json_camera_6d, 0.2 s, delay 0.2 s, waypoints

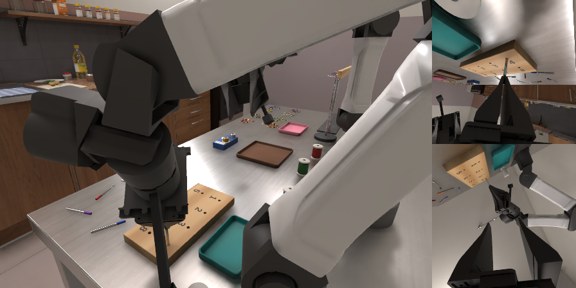R 57 -68 524, -34 58 -74, 86 -12 -49, 50. L -76 120 354, -7 42 90, -99 4 -10, 4. Camera 310, 0 -92 -38
{"right": {"position": [0.057, -0.068, 0.524], "rotation": [0.369, 0.807, 0.462, 0.865, -0.116, -0.488], "gripper": 0.050}, "left": {"position": [-0.076, 0.120, 0.354], "rotation": [0.078, 0.906, -0.417, -0.995, 0.041, -0.096], "gripper": 0.004}}

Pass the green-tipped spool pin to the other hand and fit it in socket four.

{"right": {"position": [0.057, -0.068, 0.524], "rotation": [0.362, 0.809, 0.463, 0.865, -0.107, -0.490], "gripper": 0.050}, "left": {"position": [-0.076, 0.122, 0.354], "rotation": [0.078, 0.906, -0.417, -0.995, 0.041, -0.096], "gripper": 0.022}}
